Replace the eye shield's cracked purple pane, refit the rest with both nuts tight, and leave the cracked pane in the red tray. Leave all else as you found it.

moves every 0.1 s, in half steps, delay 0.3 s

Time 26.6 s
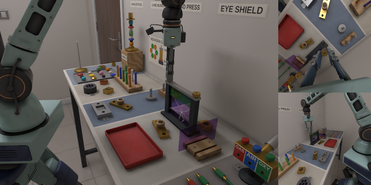C524 R529569448500600500495500600025e450478416

R501500498500380500500
R501500498500382500500
R501500498500380500500
R501500498500380500500
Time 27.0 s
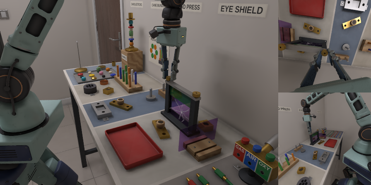C524 R529569448500600500419500558025e452478412

R501500498500380500500
R501500498500382500500e507502488
R501500498500382500500
R501500498500380500500
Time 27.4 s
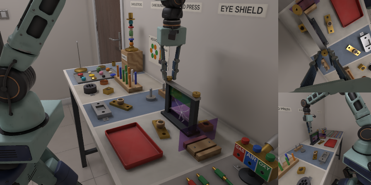C524 R529569448500600500404500473025e454479408

R503500500500380500500
R503500500500382500500
R503500500500382500500
R501500498501388498500
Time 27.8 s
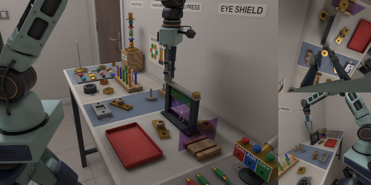C524 R529569448500600500461500408025e456480404

R501498498501430498500
hold
R502500501500496500500
hold
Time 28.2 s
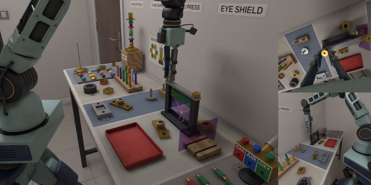C524 R529569448500600500541500409025e458481400

R503500500500502500510
R503500500500506500500
R500500500500516500500
R497500500500556500500
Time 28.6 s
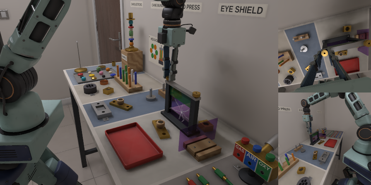C524 R529569448500600500546500411026e459482399

R497500500500598500500
R499500502500616500500
R499500502500618500500
R500500500500618500500
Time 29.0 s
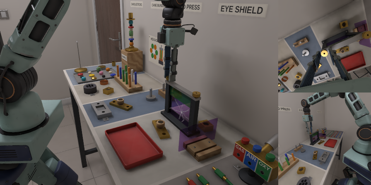C524 R529569448500600500517500401036e458481400

R500500500500620500500
R500500500500620500500
R500500500500620500500
R500498500500618500500
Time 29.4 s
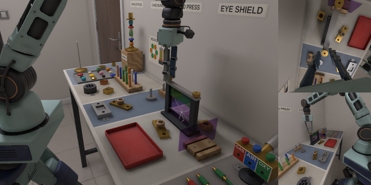C524 R529569448500600500434500425036e455479404

R500500500500618500500
R502500501500620500500
R500500500500620500500
R500500500500618500500
